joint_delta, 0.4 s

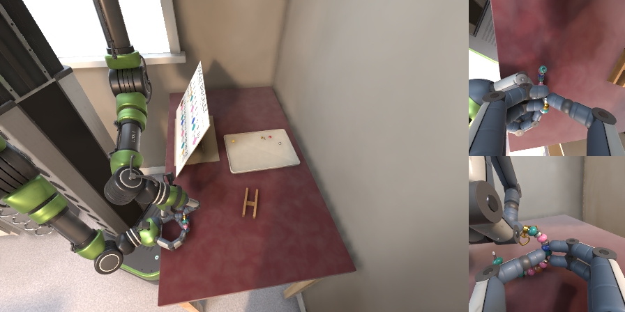R joints 14 -8 44 100 -83 -51, 406 -103 38, 91 40 -3, 40 -91 -5, 5, tips 0 -11 129, 12 12 131, -12 10 130. L joints -59 5 80 -51 -87 -92, 385 -67 76, 13 15 -98, 88 44 18, 0, tips 0 9 129, 12 -6 129, -12 -10 131. Torso joints 755. Base. Camera 625 -303 732, -20 61 -77, 94 35 2

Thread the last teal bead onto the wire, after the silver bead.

R493496505506505500498t500501500i500498498m500500500 L500496504500500500501t500499500i500500500m500506496 B500500500
